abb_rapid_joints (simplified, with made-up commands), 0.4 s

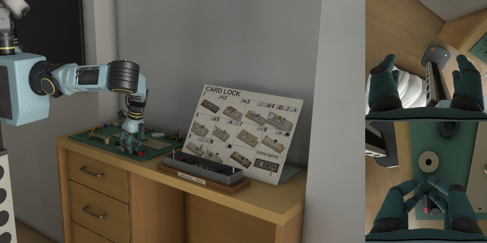R joints 15 100 -37 129 -84 59 -142, 334 -319 29, 3 23 -97, 99 -13 0, 5, tips 19 -11 131, 19 10 131, -19 13 132, -19 -13 132. L joints 128 86 -95 134 -64 111 -14, 299 301 257, 0 0 -100, 39 -92 0, 112, tips 19 66 131, 19 -66 131, -19 -66 131, -19 66 131. Torso joints 652. Base. Camera -967 -1399 613, 81 52 -27, 54 -84 0
T_ROB_R: MoveAbsJ [15.2,100.1,-37.0,128.8,-84.4,58.5,-142.2], v10, fine, tool0;
T_ROB_R: g_MoveTo 4.9;
T_ROB_R: Set_thumb [18.6,-10.7,131.1];
T_ROB_R: Set_index [18.6,10.4,131.0];
T_ROB_R: Set_middle [-18.6,12.7,131.9];
T_ROB_R: Set_ring [-18.6,-12.9,132.0];
T_ROB_L: MoveAbsJ [128.1,86.2,-94.9,134.1,-64.1,111.2,-14.4], v10, fine, tool0;
T_ROB_L: g_MoveTo 111.7;
T_ROB_L: Set_thumb [18.6,66.1,131.0];
T_ROB_L: Set_index [18.6,-66.1,131.0];
T_ROB_L: Set_middle [-18.6,-66.1,131.0];
T_ROB_L: Set_ring [-18.6,66.1,131.0];
Set_torso [652.3];
Set_base [0.0,0.0,0.0];

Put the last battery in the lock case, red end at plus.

T_ROB_R: MoveAbsJ [14.9,99.0,-36.7,128.9,-85.2,58.8,-141.3], v20, fine, tool0;
T_ROB_R: g_MoveTo 5.3;
T_ROB_R: Set_thumb [18.6,-10.1,131.3];
T_ROB_R: Set_index [18.6,10.8,131.2];
T_ROB_R: Set_middle [-18.6,6.7,130.0];
T_ROB_R: Set_ring [-18.6,-5.9,130.0];
T_ROB_L: MoveAbsJ [128.0,86.1,-94.9,134.1,-64.1,111.2,-14.5], v10, fine, tool0;
Set_base [0.0,0.1,0.0];
